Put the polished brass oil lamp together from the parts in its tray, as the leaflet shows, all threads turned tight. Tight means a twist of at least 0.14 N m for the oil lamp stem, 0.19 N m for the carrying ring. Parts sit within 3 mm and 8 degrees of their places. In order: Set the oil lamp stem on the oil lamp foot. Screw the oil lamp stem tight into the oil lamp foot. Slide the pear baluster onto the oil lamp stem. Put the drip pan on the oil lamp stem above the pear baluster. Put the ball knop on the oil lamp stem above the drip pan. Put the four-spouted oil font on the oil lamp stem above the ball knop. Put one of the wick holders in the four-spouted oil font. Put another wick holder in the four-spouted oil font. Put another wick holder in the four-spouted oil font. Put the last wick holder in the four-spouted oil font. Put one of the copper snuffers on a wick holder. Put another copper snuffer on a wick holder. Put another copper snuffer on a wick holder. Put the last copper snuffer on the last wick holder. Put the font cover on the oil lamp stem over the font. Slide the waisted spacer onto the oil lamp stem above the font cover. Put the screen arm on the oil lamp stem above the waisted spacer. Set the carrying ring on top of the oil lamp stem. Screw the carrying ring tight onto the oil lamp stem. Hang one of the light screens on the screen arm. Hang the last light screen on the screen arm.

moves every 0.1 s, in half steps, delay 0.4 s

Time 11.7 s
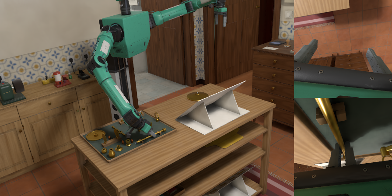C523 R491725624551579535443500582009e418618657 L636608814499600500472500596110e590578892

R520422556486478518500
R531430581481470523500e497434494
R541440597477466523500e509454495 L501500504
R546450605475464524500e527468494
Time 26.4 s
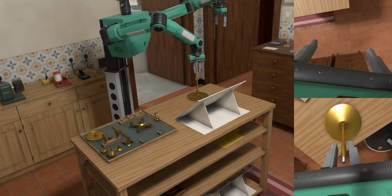C523 R578679755499600500402499478024e514574708 L636609815499600500472500596110e590578892

R496500499500392500500
R496498499500394500500
R496498499500394500500e499514496
R498498500500394500500
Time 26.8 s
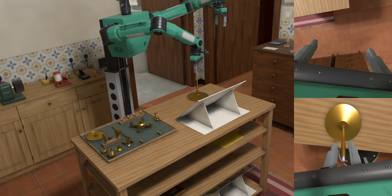C523 R578679755499600500447500415024e513579704 L636609815499600500472500596110e590578892

R498496500500392500500
R496498501502394500500
R496500501502394500500
R498498498500394500500
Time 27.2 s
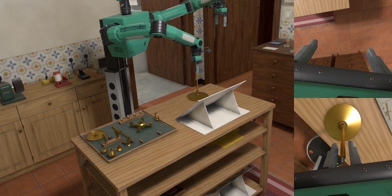C523 R578679755499600500522500403024e512583702 L636609815499600500472500596110e590578892

R498498498500392500500
R496498501500392500500e500514498
R496500501500394500500
R498498498500394500500
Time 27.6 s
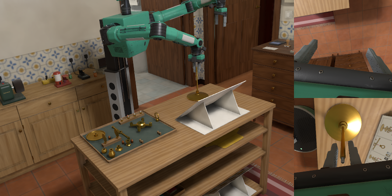C523 R578679755499600500585501447024e511586701 L636609815499600500472500596110e590578892

R498498498500392500500e500508500
R496498501500392500500
R496498501500394500500
R496498501500394500500
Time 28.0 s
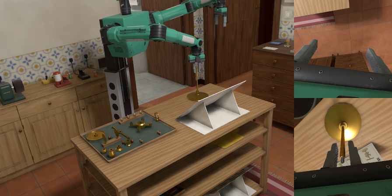C523 R578679755499600500597501523024e511589700 L636609815499600500472500596110e590577892

R498498500500394500500
R498498500500394500500
R498498498500406500500
R496498499500444500500
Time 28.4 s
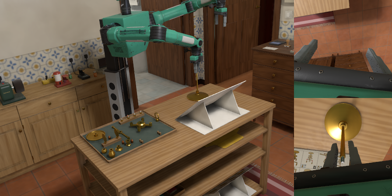C523 R578679755499600500552501585024e511590699 L636609815499600500472500596110e590577892

hold
hold
R498498500500500500476
hold
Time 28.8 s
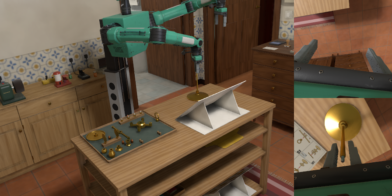C523 R578679755499600500480500598024e510593698 L636609815499600500472500596110e590577892

hold
hold
R496498499500502500500
R496500499500512500500
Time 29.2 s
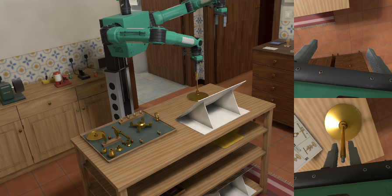C523 R578679755499600500472500596013e510593698 L636609815499600500472500596110e590577892

R496500499500528500500
R496500499500558500500e505494507
R496500499500588500500
R496500501500606500500
R496500501500612500500
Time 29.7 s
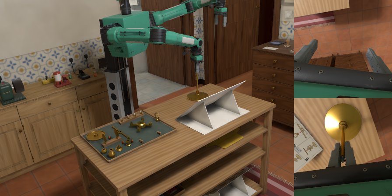C523 R578679755499600500475500597009e510593698 L636609815499600500472500596110e590577892

R496500501500614500500
R496500501500612500500
R498500500500612500500e505490509
R498500500500612500500
